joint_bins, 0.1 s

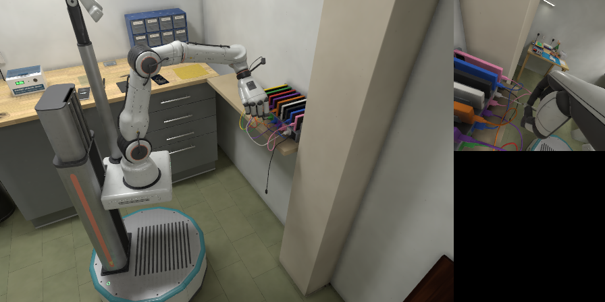R joints -22 11 94 -70 94 89, 627 66 1007, 20 -1 -98, 14 -99 4, 0, tips 27 54 154, 26 78 156, 10 64 89, -14 61 79, -31 59 73. Torso joints 392. Base. Camera 271 -1059 1728, 13 78 -61, 98 -18 -1

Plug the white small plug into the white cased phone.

129 139 114 130 132 127 0 128 128 128 128 128 128 128 128 128 128 128 128 128 128 128 128 128 128 128
